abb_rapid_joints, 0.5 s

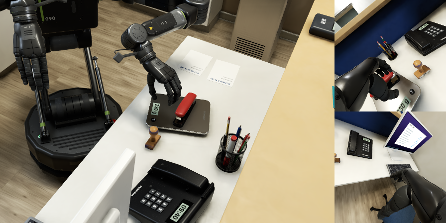R joints 114 29 -67 98 -111 103 -118, 552 -96 282, 0 0 -100, 100 0 0, 96, tips 15 -12 123, 21 106 124, 4 106 125, -13 107 122, -28 104 102. L joints 100 52 -88 119 37 -96 99, 568 262 109, 26 8 -96, -79 -55 -26, 53, tips 15 -13 125, 21 -80 126, 4 -80 125, -13 -81 121, -28 -82 109. Torso joints 153. Camera 1393 -68 948, -65 28 -71, 32 94 7
T_ROB_R: MoveAbsJ [113.9,28.9,-66.8,98.0,-110.7,102.7,-117.7], vmax, fine, tool0;
T_ROB_R: g_MoveTo 96.0;
T_ROB_R: Set_thumb [14.9,-12.0,123.1];
T_ROB_R: Set_index [21.1,105.6,124.2];
T_ROB_R: Set_middle [3.9,106.3,125.3];
T_ROB_R: Set_ring [-12.6,106.7,121.6];
T_ROB_R: Set_little [-28.2,104.3,102.2];
T_ROB_L: MoveAbsJ [100.5,52.1,-88.2,118.9,37.1,-96.2,99.3], vmax, fine, tool0;
T_ROB_L: g_MoveTo 52.6;
T_ROB_L: Set_thumb [14.9,-12.5,124.6];
T_ROB_L: Set_index [20.9,-80.3,125.6];
T_ROB_L: Set_middle [4.2,-80.1,125.4];
T_ROB_L: Set_ring [-12.6,-80.8,121.4];
T_ROB_L: Set_little [-27.7,-82.2,109.4];
Set_torso [153.4];

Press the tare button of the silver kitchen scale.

T_ROB_R: MoveAbsJ [114.0,28.9,-66.7,98.1,-110.6,102.8,-117.7], vmax, fine, tool0;
T_ROB_L: MoveAbsJ [99.6,48.9,-90.0,121.1,31.4,-97.4,102.2], vmax, fine, tool0;
T_ROB_L: g_MoveTo 51.8;
T_ROB_L: Set_thumb [15.0,-13.6,124.6];
T_ROB_L: Set_index [20.9,-80.5,125.6];
T_ROB_L: Set_middle [4.2,-80.2,125.4];
T_ROB_L: Set_ring [-12.5,-80.6,121.4];
T_ROB_L: Set_little [-27.7,-82.8,109.4];
